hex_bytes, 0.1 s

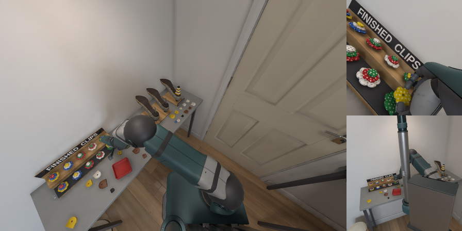R -444 761 330, -28 96 10, -83 -29 47, 18, tips 17 23 106, 17 70 108, 6 44 67. Base. Camera 802, 0 79 61, 100 0 0

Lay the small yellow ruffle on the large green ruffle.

7FE7F68248067F27EDD6F800800800800800800800800800800800800
